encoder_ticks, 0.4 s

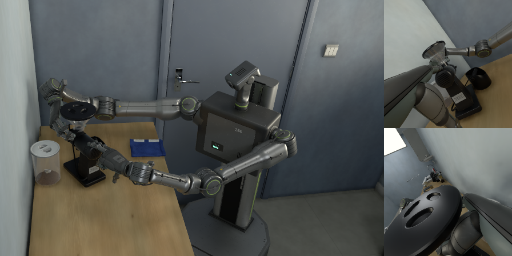R joints 54 67 61 113 -97 22, 651 -501 229, -21 83 -51, 98 21 -6, 74, tips 18 10 148, 28 102 149, 7 102 149, -12 48 79, -25 46 71. L joints 82 -12 44 75 -75 -54, 675 -317 132, -9 -59 -80, 10 80 -60, 114, tips 18 13 147, 31 -166 121, 5 -174 129, -12 -48 79, -26 -46 71. Torso joints 508. Camera 1806 665 1300, -75 -39 -53, -52 85 10
2662,2815,2739,3332,949,2294,74,18,10,148,28,102,149,7,102,149,-12,48,79,-25,46,71,2982,1916,2548,2897,1196,1438,114,18,13,147,31,-166,121,5,-174,129,-12,-48,79,-26,-46,71,508

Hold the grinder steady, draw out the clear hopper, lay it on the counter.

2665,2813,2730,3328,946,2288,74,17,10,148,29,102,149,7,102,149,-12,48,79,-25,46,71,2995,1914,2525,2879,1182,1432,114,18,13,147,31,-165,122,11,-157,142,-12,-48,79,-25,-46,71,508
